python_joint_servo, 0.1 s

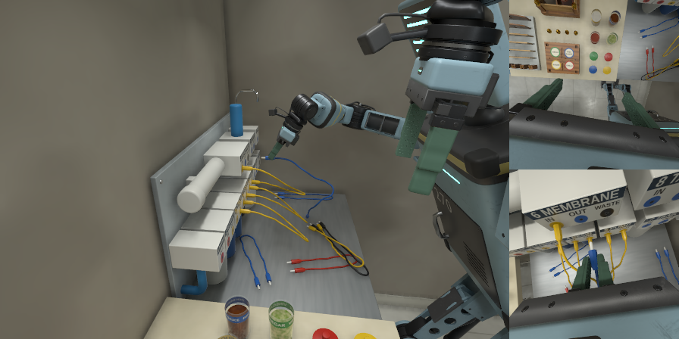R joints 116 55 -77 105 70 -83 49, 592 -299 342, 54 -1 -84, 0 -100 1, 13. L joints 19 128 44 103 -45 102 -151, 355 332 561, 13 -2 -99, -17 -99 0, 110. Torso joints 432. Base. Camera 496 688 693, 15 -91 -38, -99 -15 -3
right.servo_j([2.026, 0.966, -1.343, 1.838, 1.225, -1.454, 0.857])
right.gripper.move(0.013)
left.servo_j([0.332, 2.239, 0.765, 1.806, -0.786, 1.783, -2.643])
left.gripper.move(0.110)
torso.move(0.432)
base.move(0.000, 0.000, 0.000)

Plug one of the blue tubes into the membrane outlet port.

right.servo_j([2.005, 0.888, -1.358, 1.731, 1.191, -1.414, 0.834])
right.gripper.move(0.000)
left.servo_j([0.335, 2.239, 0.766, 1.806, -0.784, 1.785, -2.642])
